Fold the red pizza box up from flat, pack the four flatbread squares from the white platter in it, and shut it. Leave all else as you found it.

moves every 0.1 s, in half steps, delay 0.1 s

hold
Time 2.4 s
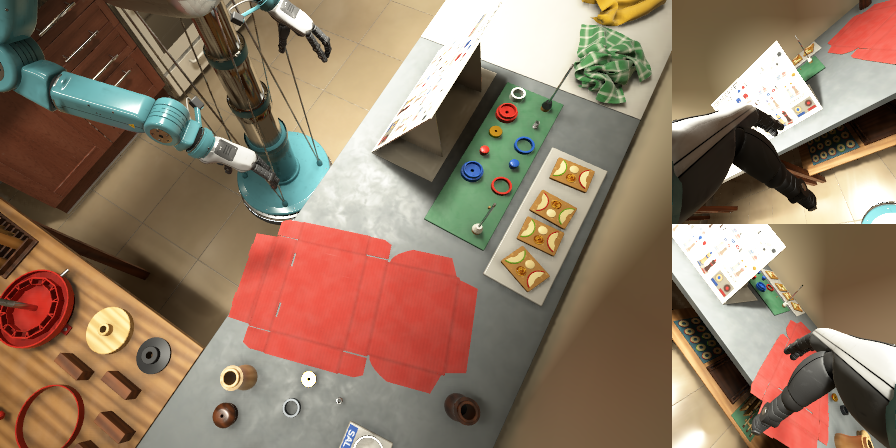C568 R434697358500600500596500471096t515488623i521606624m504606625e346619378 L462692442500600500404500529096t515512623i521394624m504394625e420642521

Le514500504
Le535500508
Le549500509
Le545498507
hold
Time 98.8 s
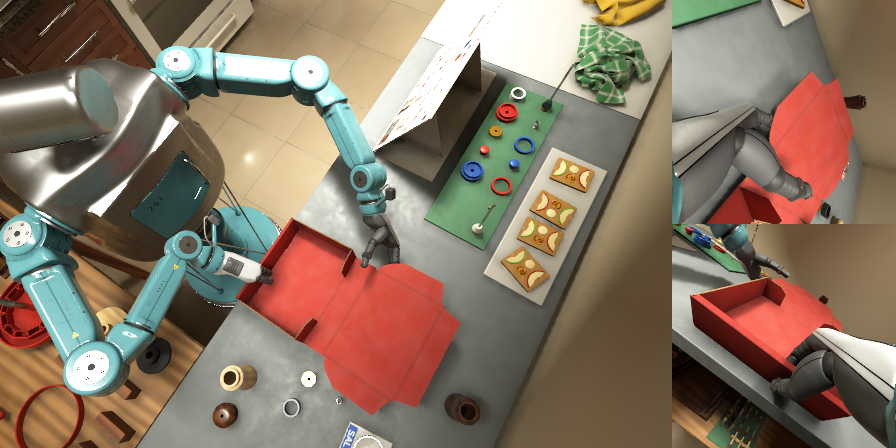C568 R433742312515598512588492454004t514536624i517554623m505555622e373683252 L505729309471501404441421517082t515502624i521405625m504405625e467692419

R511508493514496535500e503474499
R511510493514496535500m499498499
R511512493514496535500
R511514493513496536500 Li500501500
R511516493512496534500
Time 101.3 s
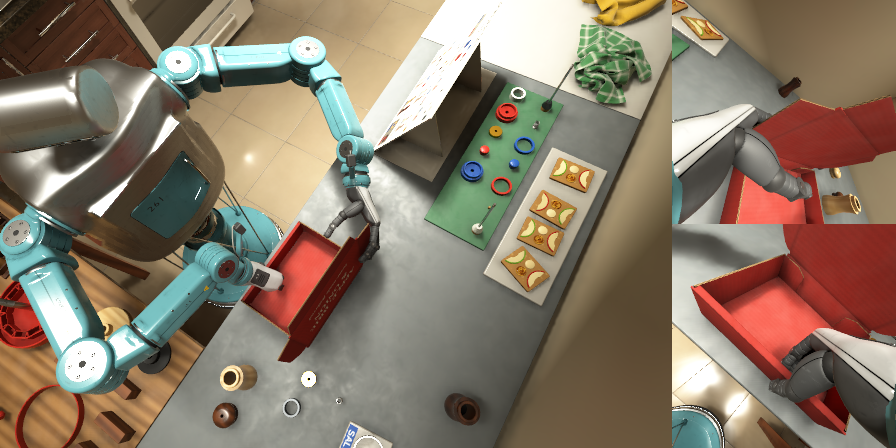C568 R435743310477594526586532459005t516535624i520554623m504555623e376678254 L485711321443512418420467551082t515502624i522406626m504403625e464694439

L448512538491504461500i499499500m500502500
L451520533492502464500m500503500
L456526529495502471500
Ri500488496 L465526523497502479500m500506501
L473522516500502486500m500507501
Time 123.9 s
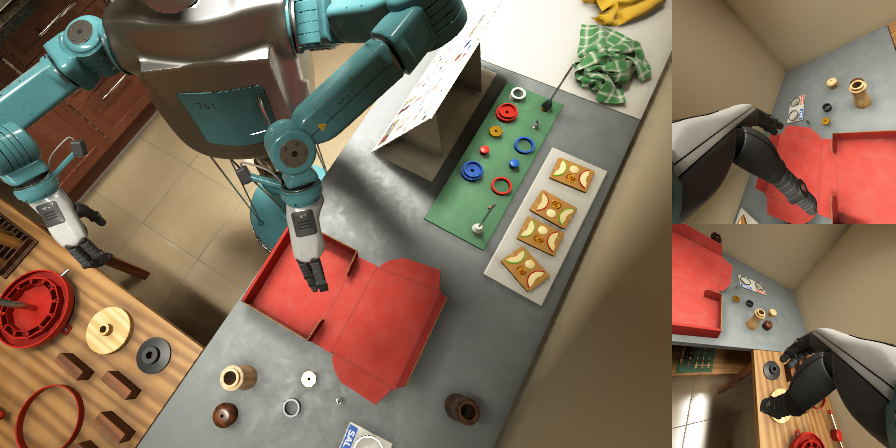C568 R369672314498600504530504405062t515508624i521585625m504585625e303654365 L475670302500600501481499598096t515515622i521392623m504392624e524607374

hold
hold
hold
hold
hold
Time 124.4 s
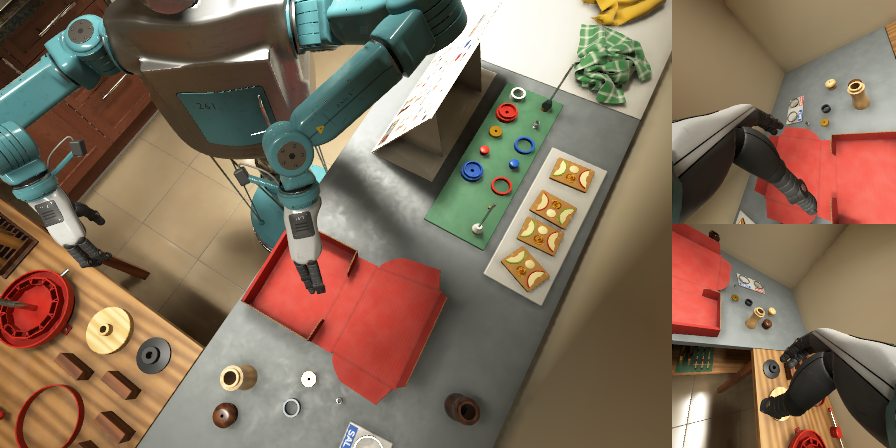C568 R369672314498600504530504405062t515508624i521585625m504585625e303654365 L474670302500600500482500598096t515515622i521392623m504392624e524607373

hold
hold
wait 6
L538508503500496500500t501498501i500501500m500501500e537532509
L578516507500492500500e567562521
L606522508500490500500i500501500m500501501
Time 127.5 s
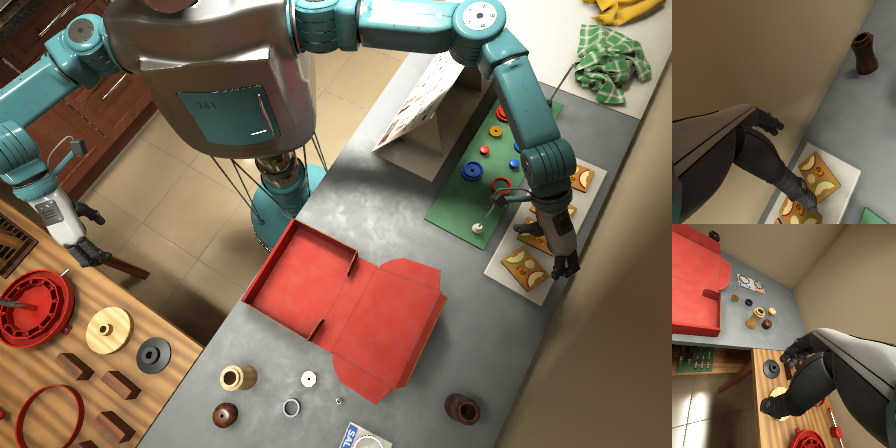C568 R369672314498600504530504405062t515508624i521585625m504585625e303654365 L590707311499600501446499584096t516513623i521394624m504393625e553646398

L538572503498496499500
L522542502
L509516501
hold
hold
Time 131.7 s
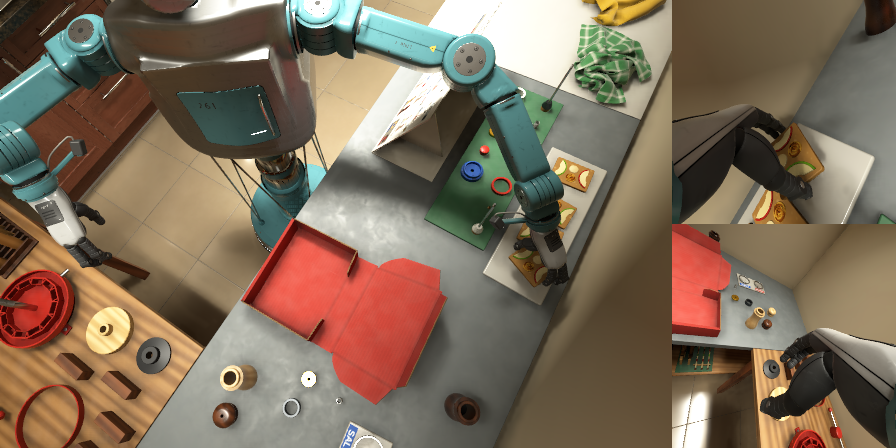C568 R369672314498600504530504405062t515508624i521585625m504585625e303654365 L595725312500600500445500583085t515502625i522403626m504402626e551652393

L481394497e514460535
L464398494500496500500
L449404494
L436410493502494501500
L424422490502492501500
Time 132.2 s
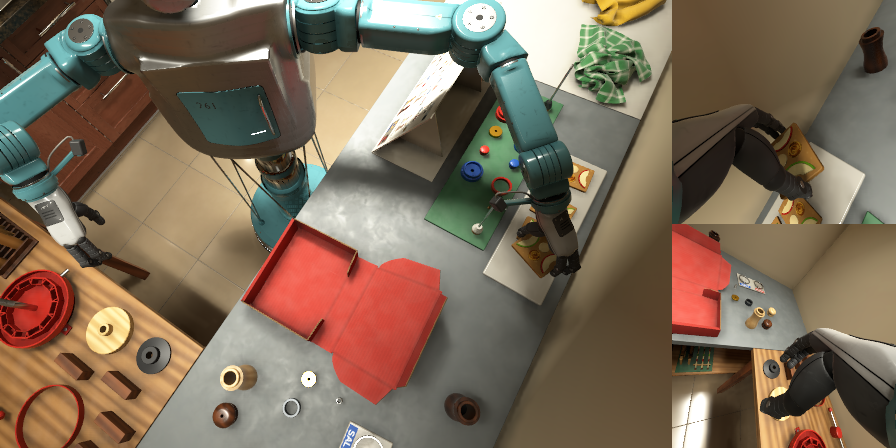C568 R369672314498600504530504405062t515508624i521585625m504585625e303654365 L585699310500600500442500582084t515502625i522403626m504402626e554645401

L409446487500492500500
L397472487500492500500
L391492486502490501500
L391502486502490501500e489482472
L392504484502490501500
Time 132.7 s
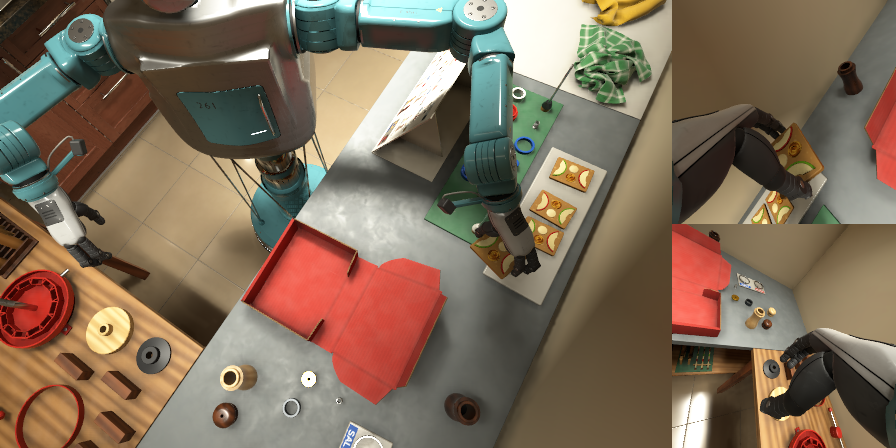C568 R369673314498600504530504405062t515508624i521585625m504585625e303654365 L555692307500600500435500576084t515501625i522403626m504402626e553642399

L394500485501490503500
L393502487501490503500
L393502487499490502500
L393506487500490500500e469472440
L393508487502490501500
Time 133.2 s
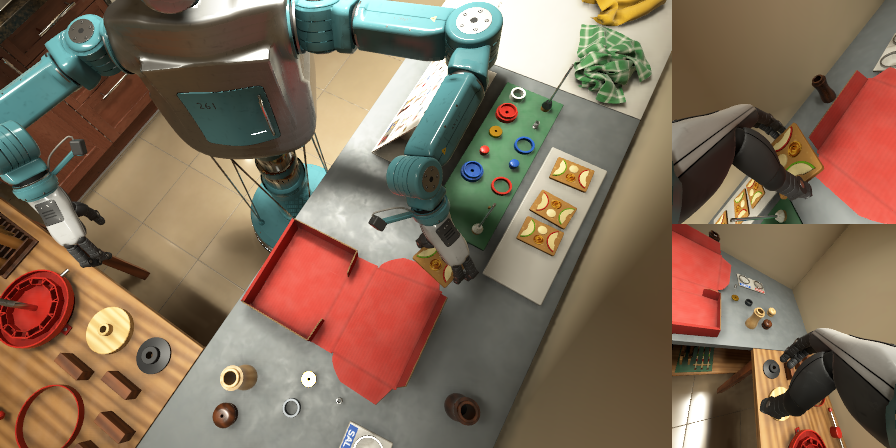C568 R369672314498600504530504405062t515508624i521585625m504585625e303654365 L530692303500600500429500570084t515501625i522403626m504402626e547637385

L394514488502490501500
L395520486502490501500
L397528487502490501500
L397534487499490502500e439494431
L400538487499492502500
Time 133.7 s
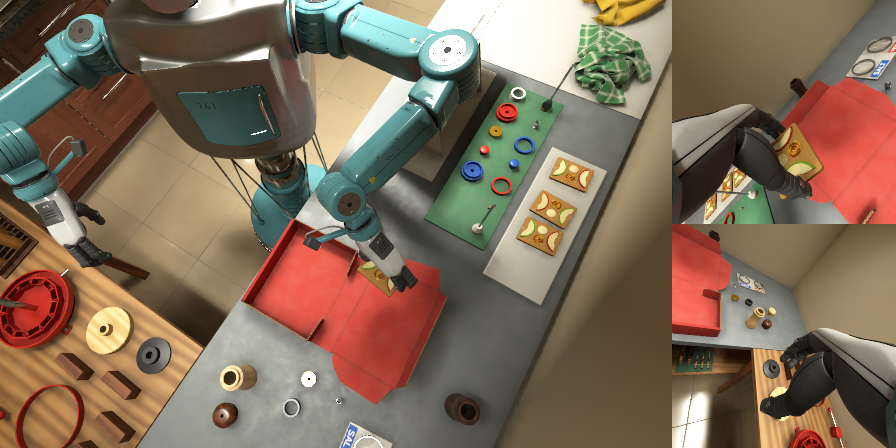C568 R369673314498600504530504405062t515508624i521585625m504585625e303654365 L502698300499600501422499563084t515501625i522403626m504402626e533634367

L401538488500492500500t502495501i499505501m499502500
L401540488502492501500
L401542488502490501500
L401542488499490502500e411520446
L401542488499492502500t499495500
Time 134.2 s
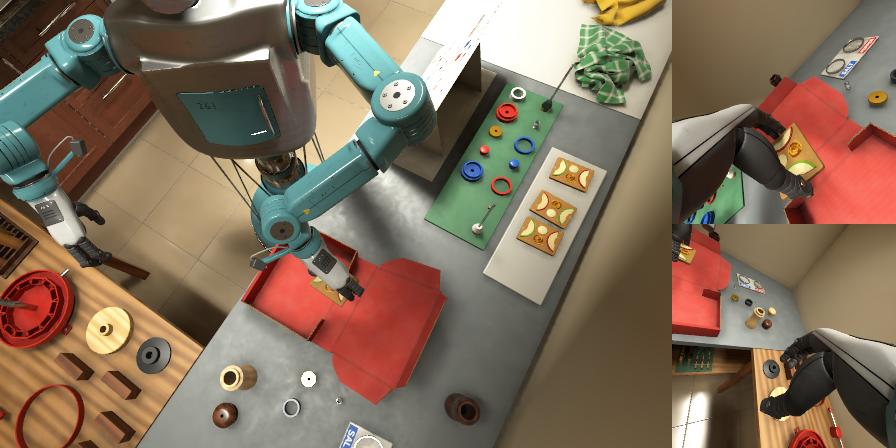C568 R369672314498600504530504405062t515508624i521585625m504585625e303654365 L476709296499600501417498556083t517501625i521404626m504403626e513638350

L401540488500492500500
L401540488500490500500
L397536487499490502500
L399536488499492502500e393532482
L433550493t499494501m501502500e421536490
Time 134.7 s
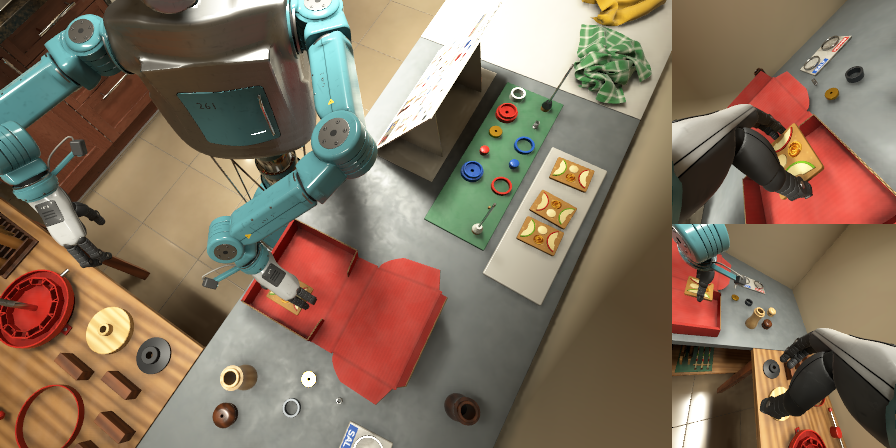C568 R369672314498600504530504405062t515508624i521585625m504585625e303654365 L449719293498600501413498549083t516501624i521404626m504403626e486647342

L473560497500498500500
L498544499
hold
hold
hold
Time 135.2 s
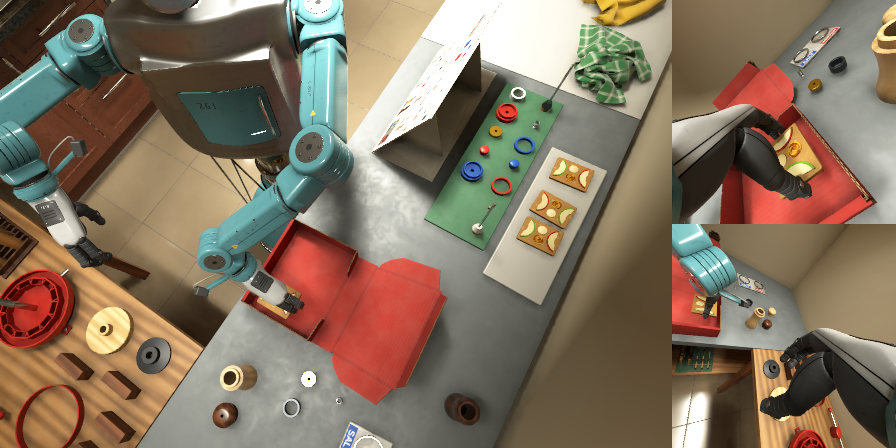C568 R369672314498600504530504405062t515508624i521585625m504585625e303654365 L446728293498600501412498548083t515501625i521404626m504403626e481653342

L501530498
L501560498
L491564504
L483548508
L489536507
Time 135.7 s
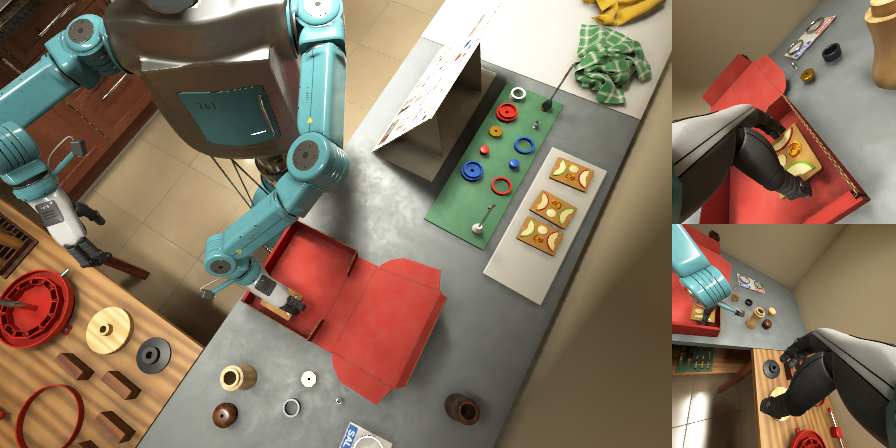C568 R369673314498600504530504405062t515508624i521585625m504585625e303654365 L444739293498600501412498548082t515501625i521404626m504403626e478661343

L498530503
L503518499
L501508498
hold
hold
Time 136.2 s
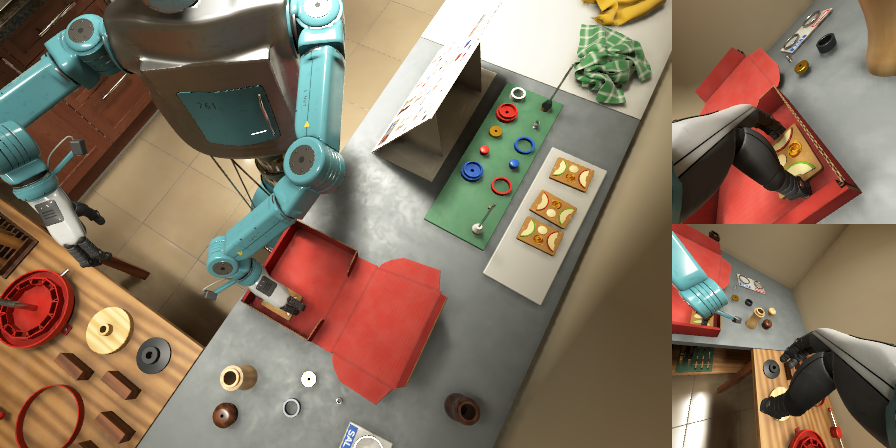C568 R369672314498600504530504405062t515508624i521585625m504585625e303654365 L444743294498600501412498548082t515501625i521404626m504403625e476664344

hold
Lt500497500i500502500m500501500
Lt500499500i500499500m500499500
Lt500501500
Lt500502500i500498500m500498500
Lt500502500i500498500m500497500
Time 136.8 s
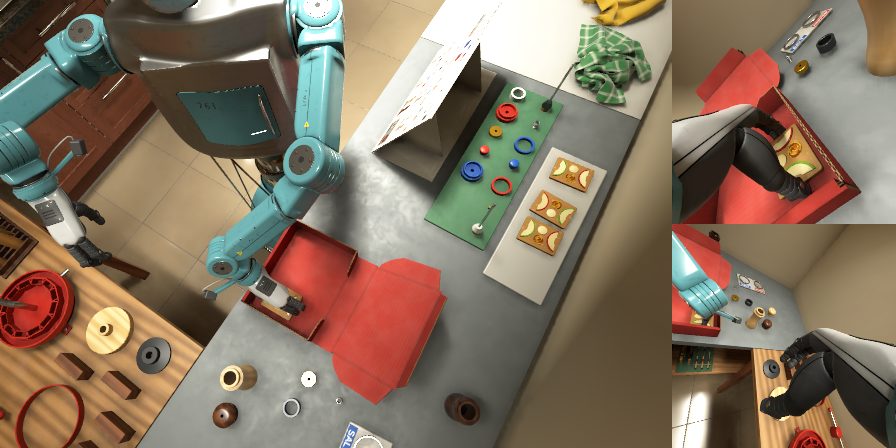C568 R369672314498600504530504405062t515508624i521585625m504585625e303654365 L444743294498600501412498548085t514503624i521403626m504403625e476664344

Lt500502500i500497500m500496500
Lt500509499i500492498m500489500
Lt501509498i500493498m500487499
Lm500487498
Lt501504499i500497499m500494499
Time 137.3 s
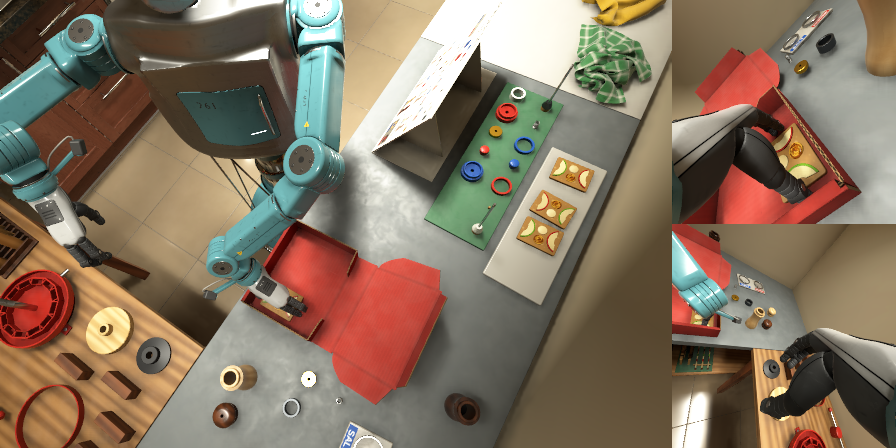C568 R369672314498600504530504405062t515508624i521585625m504585625e303654365 L444743294498600501412498548096t515512623i521394624m504390624e476664344

Lm500501500
Lt500503499m500504501
Lm500504500
hold
L501500498
L503498499
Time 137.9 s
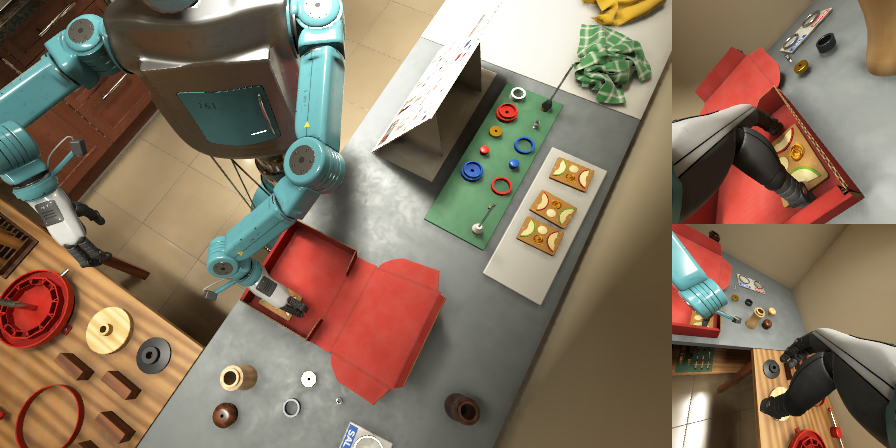C568 R369672314498600504530504405062t515508624i521585625m504585625e303654365 L444744294498600501413498548096t515514622i521392623m504392624e476664344

L504480498e505480496
L505450496t500499500
L502422497
L492408497
L508410503
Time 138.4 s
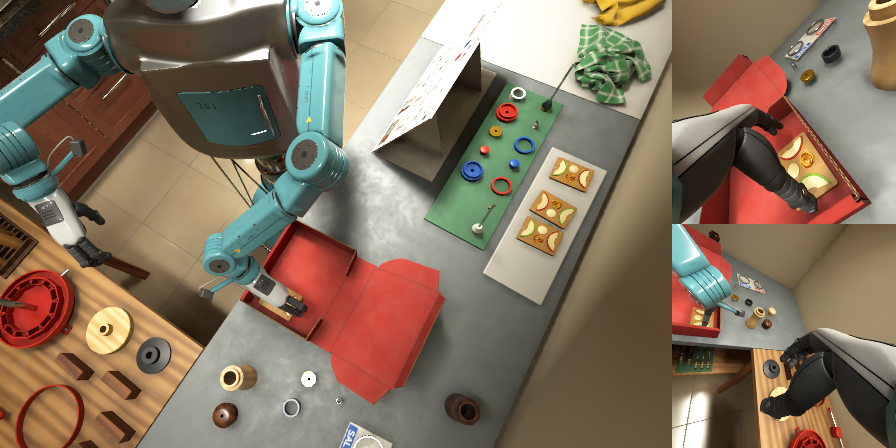C568 R369672314498600504530504405062t515508624i521585625m504585625e303654365 L444732293498600501413498548096t515514622i521392623m504392624e480655342

L549422512e563440502
L586440521500500500500e593444509
L603458524e600456518
L603468524501502498500
L598466524
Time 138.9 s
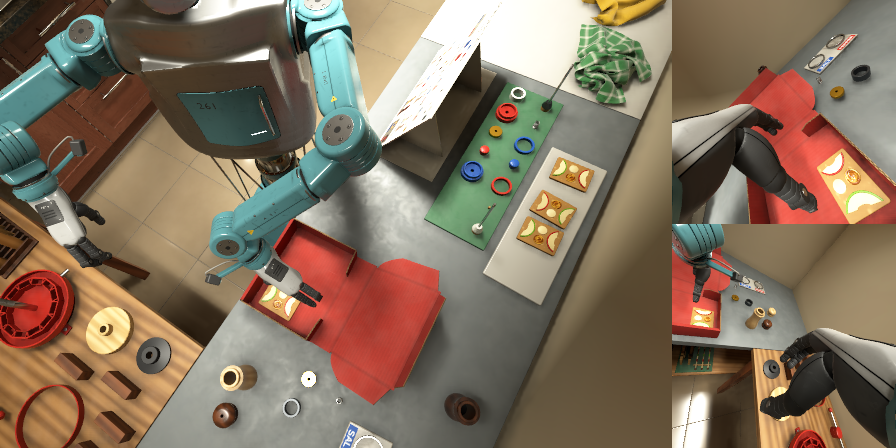C568 R369672314498600504530504405062t515508624i521585625m504585625e303654365 L462715297498600500413498549096t515514622i521392623m504392624e502642346

L598464524
L601462523
L601462523e586474552
L598464524e580474560
L597464523e575480564
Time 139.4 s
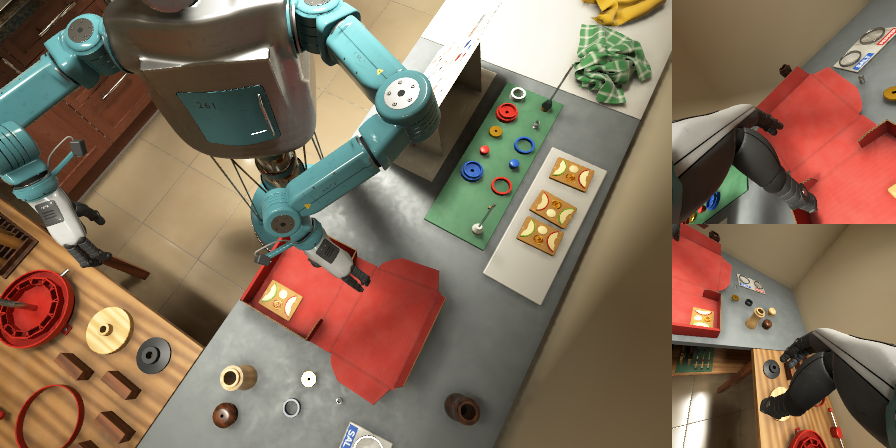C568 R369673314498600504530504405062t515508624i521585625m504585625e303654365 L488705303498600500413498549096t515514622i521392623m504392624e525635359

L598462524
L600462525
L600466525501502498500
L601470523e556506576
L602476522e549506576
